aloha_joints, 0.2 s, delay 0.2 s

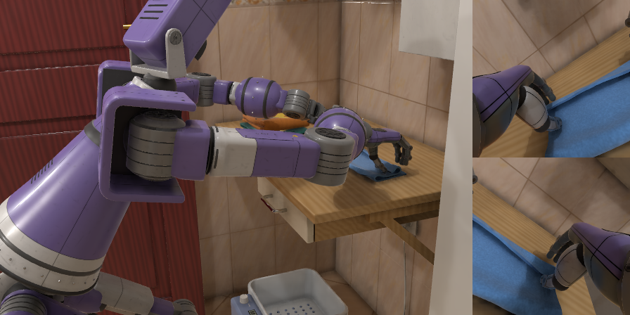R joints 115 6 -87 70 21 -64 76, 727 77 811, 39 2 -92, 92 6 40, 33, tips 15 22 124, 21 71 125, 4 71 125, -12 71 122. L joints 117 55 -89 91 30 -44 68, 715 274 811, 39 1 -92, -92 -5 -39, 33, tips 15 -23 125, 21 -71 125, 4 -71 125, -12 -71 122. Torso joints 257. Base. Camera 19 -978 1268, 25 91 -33, 96 -28 -5
[2.034, 0.951, -1.559, 1.594, 0.527, -0.764, 1.184, 0.34, 0.015, -0.023, 0.125, 0.021, -0.071, 0.125, 0.004, -0.071, 0.125, -0.012, -0.071, 0.122, 2.010, 0.097, -1.512, 1.214, 0.367, -1.109, 1.327, 0.35, 0.015, 0.022, 0.124, 0.021, 0.071, 0.125, 0.004, 0.071, 0.125, -0.012, 0.071, 0.122, 0.257, 0.000, 0.000, 0.000]

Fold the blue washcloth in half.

[2.015, 0.913, -1.541, 1.519, 0.481, -0.719, 1.194, 0.36, 0.016, -0.022, 0.125, 0.021, -0.072, 0.125, 0.004, -0.070, 0.125, -0.012, -0.072, 0.122, 2.004, 0.064, -1.510, 1.122, 0.325, -1.041, 1.327, 0.36, 0.015, 0.022, 0.124, 0.021, 0.071, 0.125, 0.004, 0.070, 0.125, -0.012, 0.072, 0.122, 0.257, 0.000, 0.000, 0.000]
